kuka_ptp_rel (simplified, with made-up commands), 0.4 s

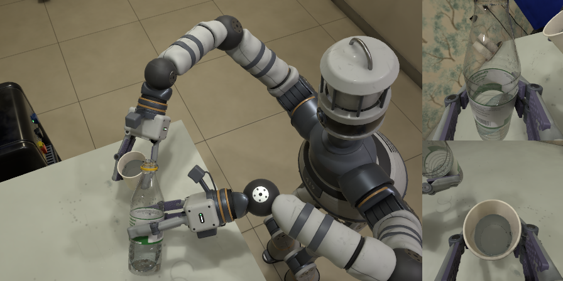R joints 159 28 58 73 -38 -50 172, 559 -73 1159, 55 56 -63, 68 -73 -6, 52. L joints 158 31 67 98 -118 -44 -153, 579 64 1211, 94 -28 -21, -34 -60 -72, 60. Torso joints 404. Camera 592 398 1923, -24 -52 -82, -91 42 1

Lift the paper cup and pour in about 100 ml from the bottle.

R: PTP_REL {A1 -1.42, A2 0.84, A3 0.02, A4 -1.15, A5 0.08, A6 -0.26, A7 -2.10}
R: GRIP(51.3)
L: PTP_REL {A1 -0.88, A2 7.25, A3 6.95, A4 7.24, A5 6.03, A6 -4.10, A7 8.04}
L: GRIP(56.9)
